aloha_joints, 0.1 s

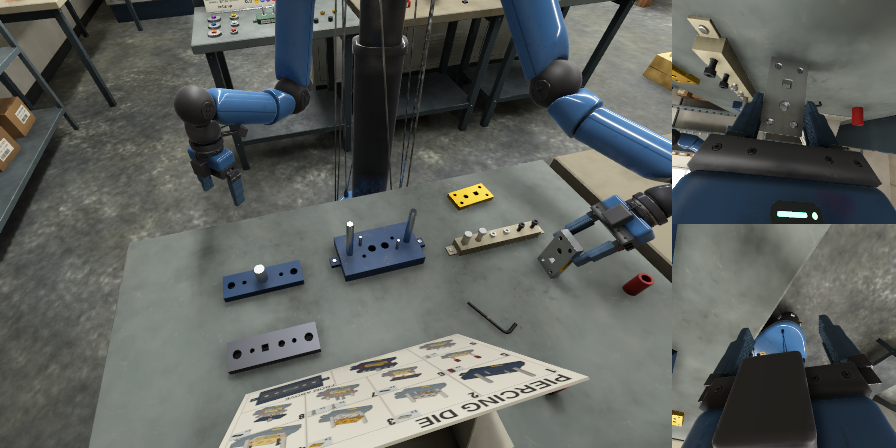R joints 30 8 111 0 -115 0, 428 -416 91, 6 -4 -100, -50 -87 0, 94. L joints 32 38 50 42 -104 -107, 589 362 78, 12 -69 -71, 99 17 0, 56. Torso joints 743. Base. Camera 989 -113 645, -64 -3 -77, -2 100 -3
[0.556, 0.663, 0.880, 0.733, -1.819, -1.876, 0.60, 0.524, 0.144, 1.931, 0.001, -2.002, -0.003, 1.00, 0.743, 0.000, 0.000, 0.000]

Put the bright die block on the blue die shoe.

[0.535, 0.642, 0.942, 0.692, -1.825, -1.847, 0.49, 0.524, 0.145, 1.931, 0.001, -2.002, -0.003, 1.00, 0.743, 0.000, 0.000, 0.000]
